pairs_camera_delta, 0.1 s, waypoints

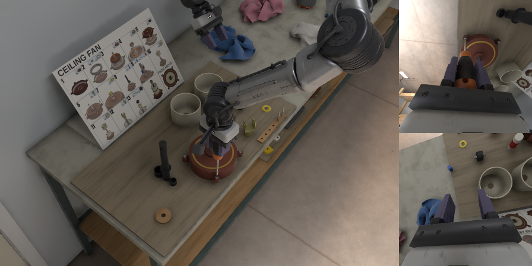R 62 -325 1457, 49 82 29, -68 56 -46, 50. L 51 34 1132, 0 63 77, -73 -53 44, 33. Base. Camera 1105, 0 -63 -78

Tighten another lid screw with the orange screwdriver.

R: position x=+1 y=+0 z=+0 rotation rx=+0.4 ry=-0.3 rz=+0.1 | L: position x=+0 y=+1 z=+2 rotation rx=+0.1 ry=+23.0 rz=+28.3 grip=-33 | base forward=+0 left=+0 turn_left=+0.0
